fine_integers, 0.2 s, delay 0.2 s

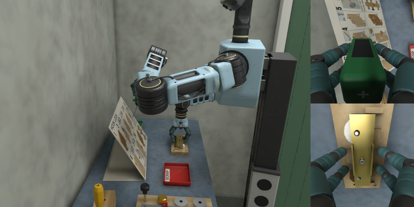R 316 -166 46, 1 -1 -100, 97 26 1, 50, tips 18 -33 131, 19 33 131, -19 33 131, -19 -33 131. L 452 59 360, 41 -28 -87, -91 -2 -42, 35, tips 19 26 130, 19 -26 130, -19 -25 130, -19 24 130. Base. Camera 47 1083 706, 30 -89 -33, -95 -32 1
31577,-16581,4636,19075,24798,-15,4964,1831,-3291,13081,1857,3292,13080,-1857,3299,13117,-1857,-3258,13095,45197,5944,35970,-20318,21234,-7688,3525,1858,2557,13040,1857,-2588,13031,-1857,-2482,13032,-1857,2450,13038,0,0,0

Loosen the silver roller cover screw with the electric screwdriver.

31661,-16925,7649,19208,24981,242,5040,1831,-3315,13084,1857,3296,13084,-1857,3384,13120,-1857,-3345,13099,42726,1797,34927,-18532,22350,-8202,2010,1792,303,12305,2057,1211,11033,-1657,1101,11233,-1657,-1150,11139,11,-18,-4
